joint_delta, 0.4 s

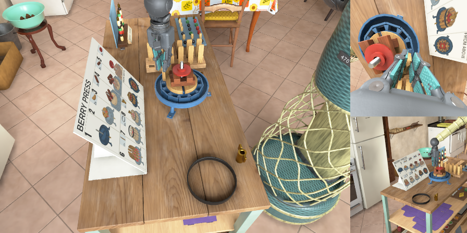R joints 134 38 30 106 -60 -58 -8, 728 -285 168, -1 1 -100, 74 -67 -1, 15. Torso joints 645. Base. Camera 908 414 726, -19 -61 -77, -95 32 -1

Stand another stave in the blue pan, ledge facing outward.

R541505487504520478527500 B500500500
